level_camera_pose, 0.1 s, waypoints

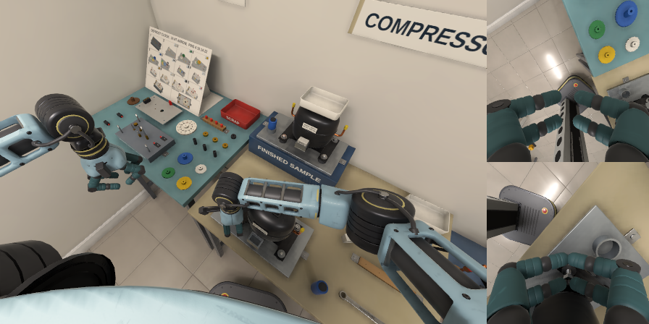R -34 646 228, 0 100 0, -11 0 99, 0, tips 19 -6 109, 19 7 108, -19 10 109, -19 -10 108. L -316 456 270, 0 100 0, 90 0 44, 14, tips 19 15 109, 19 -15 109, -19 -15 109, -19 15 109. Base. Camera 1493, 0 80 59, 100 0 0
R492661307500600500489500599000t500500500i500500500m500500500r500500500 L421614318500600500590500544014t500500500i500500500m500500500r500500500 B500500500

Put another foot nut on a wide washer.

R492662307500600500489500599000t500501499i500498499m500499499r500502499 L421614317500600500590500544014 B500500499
